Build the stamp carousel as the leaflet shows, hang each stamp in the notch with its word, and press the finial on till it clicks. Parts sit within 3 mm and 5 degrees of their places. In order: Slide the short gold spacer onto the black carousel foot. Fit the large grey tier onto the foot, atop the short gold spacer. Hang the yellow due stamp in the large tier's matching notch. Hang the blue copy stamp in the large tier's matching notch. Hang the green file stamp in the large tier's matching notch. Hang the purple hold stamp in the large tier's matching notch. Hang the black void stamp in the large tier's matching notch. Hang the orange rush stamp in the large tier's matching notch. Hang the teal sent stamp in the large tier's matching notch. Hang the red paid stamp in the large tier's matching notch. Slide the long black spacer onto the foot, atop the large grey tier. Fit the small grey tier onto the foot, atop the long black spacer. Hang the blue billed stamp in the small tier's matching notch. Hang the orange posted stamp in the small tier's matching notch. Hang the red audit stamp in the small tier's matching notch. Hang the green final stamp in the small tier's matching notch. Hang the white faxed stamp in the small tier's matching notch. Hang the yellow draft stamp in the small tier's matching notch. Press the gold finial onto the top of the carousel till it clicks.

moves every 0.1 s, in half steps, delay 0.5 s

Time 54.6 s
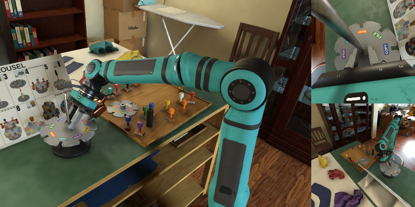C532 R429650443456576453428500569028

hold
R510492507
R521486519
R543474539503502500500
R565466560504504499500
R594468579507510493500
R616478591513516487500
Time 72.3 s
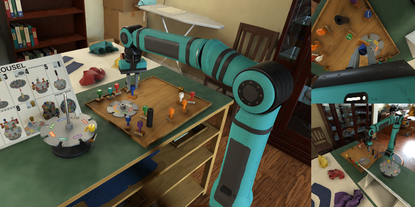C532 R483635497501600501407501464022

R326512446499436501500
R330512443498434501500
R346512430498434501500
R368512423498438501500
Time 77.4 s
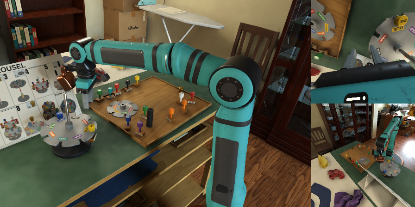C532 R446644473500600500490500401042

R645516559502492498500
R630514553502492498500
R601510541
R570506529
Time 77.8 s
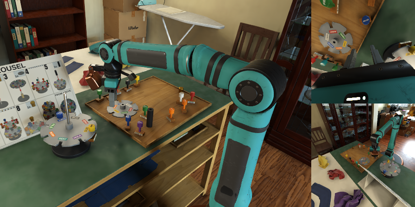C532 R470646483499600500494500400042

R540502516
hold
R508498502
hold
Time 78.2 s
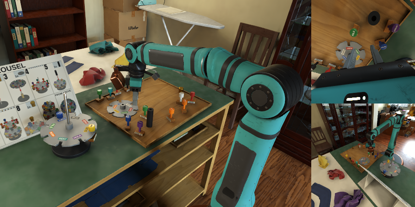C532 R492649493499600500498500400042

hold
hold
hold
R500498498
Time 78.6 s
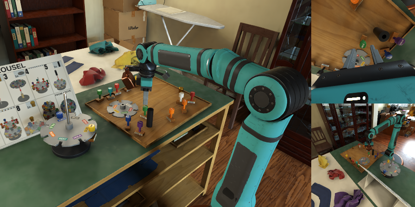C532 R501650497500600500500500400042

R498498498
hold
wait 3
R502508498
R502518496
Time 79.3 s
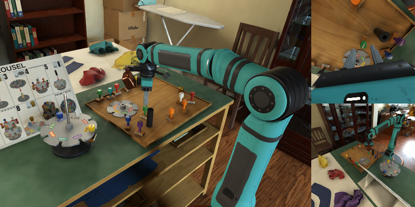C532 R502651497500600500500500400042

R502536496
R502546496
R502548498
R502540498
R500526498
R502514498
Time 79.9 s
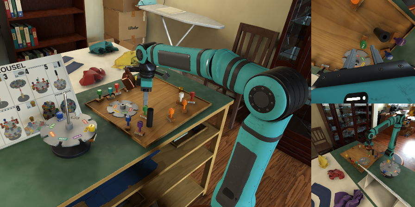C532 R501652497500600500500500400042

R500506498
hold
hold
R500498498500500500460
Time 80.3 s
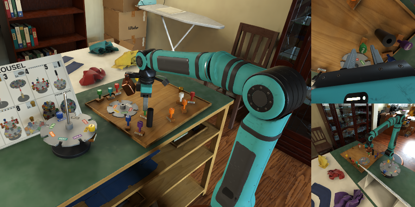C532 R501659497500600500500500400042

R502498498500500500460
R502498498500500500460
hold
hold
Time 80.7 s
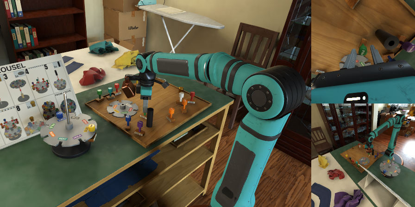C532 R501661496500600500500500400042

hold
hold
hold
R500484500
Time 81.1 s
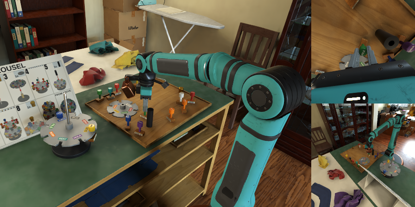C532 R501661496500600500500500400022

R498470498
R484452490500504500500
R464442480500510500500
R430440462500520500500
R397444448500530502500
R373452434500536502500
R361454428500540502500
R356454425500542500500
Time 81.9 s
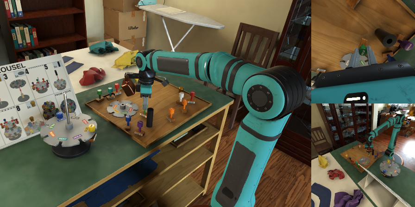C532 R501658496500600500499500400022

R353454425498542500500
R353454424499542502500
R352454425499542503500
R353454423499544503500
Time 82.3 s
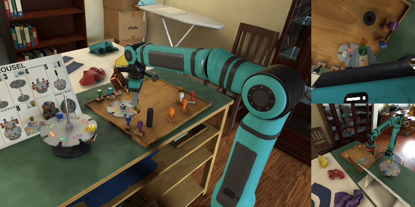C532 R488649490500600500486500401022

R352454424498544501500
R352454423498544501500
R353454425500542500500
R354454425501542502500
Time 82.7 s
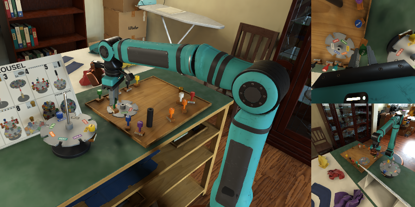C532 R465642478501600500465501407022

R354454425501542502500
R357462426498542501500
R361476429499540501500
R378512437499536501500
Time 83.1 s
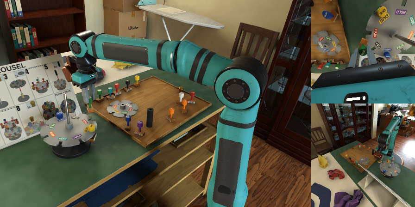C532 R442635467500600500444500417022

R401548450499530502500
R435584467499520502500
R463604480
R487594491
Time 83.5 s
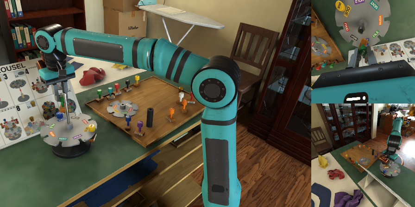C532 R419628455500600501426501432022

R498570496
R501538498
R503516499
hold
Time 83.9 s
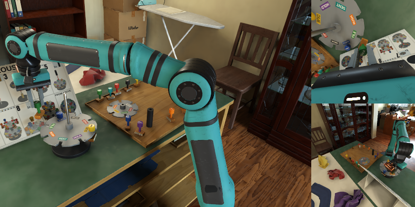C532 R401633446500600500416500446022

hold
hold
hold
hold
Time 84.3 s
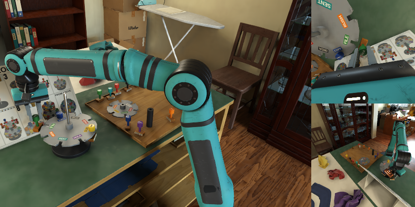C532 R399647445500600500415500448022

hold
R504496500
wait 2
R512500500500502500500
R521506501
R532508501
R540510499
R543508498
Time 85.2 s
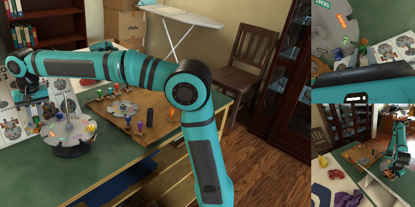C532 R399647445500600500415500448022

R542506497
R533506499
R524508498
R514506499
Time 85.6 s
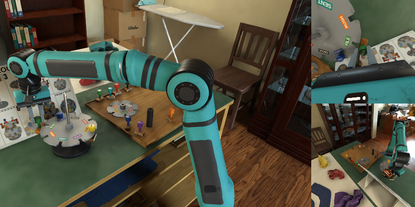C532 R401648445500600500414500448022

hold
hold
R503498499
hold
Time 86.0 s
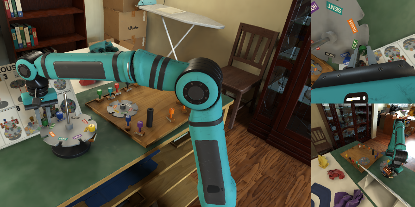C532 R407650445500600500414500448022

hold
R503498499500502500520
hold
hold
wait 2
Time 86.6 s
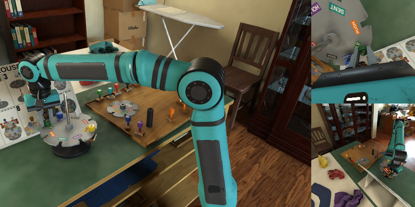C532 R409651445500600500414500448022

hold
R502482501
R501464503
R498442511
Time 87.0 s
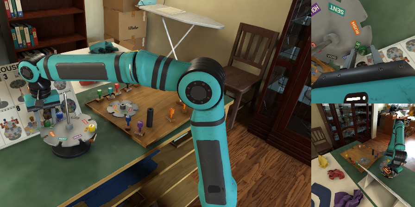C532 R409651445500600500414500449042

R493432524502498501500
R488446548500496500500
R490470576500494500500
R519494600500494500500
R558508615500492500500
R605512603502492501500
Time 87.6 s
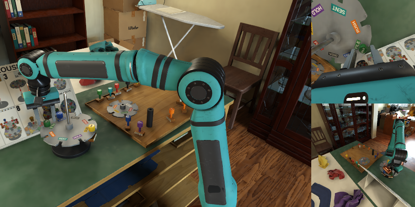C532 R409647445500600500414500449042

R640512582502490501500
R662514549502490501500
R675514523500490500500
R679514502500490500500
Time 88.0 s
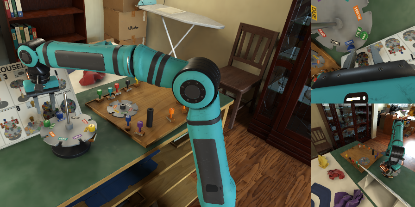C532 R407641455500600500415500447042

R681514491500492500500
R681514484501492498500
R682514482501492498500
R680514482501492498500
